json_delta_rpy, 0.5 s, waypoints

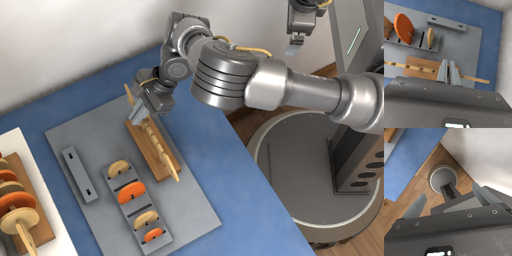R 275 62 388, 1 -23 -97, -9 -97 23, 110. L 621 151 131, 50 28 -82, 48 -87 0, 6. Base. Camera 495 737 1277, -1 -44 -90, -100 0 1

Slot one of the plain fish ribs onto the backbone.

{"right": {"position": {"x": 0.0, "y": 0.1, "z": 0.0}}, "left": {"position": {"x": 0.1, "y": 0.1, "z": -9.2}, "rotation": {"roll": -0.1, "pitch": -0.2, "yaw": 0.0}, "grip": 0.14}, "base": {"forward": -0.2, "left": 0.0, "turn_left": 0.0}}
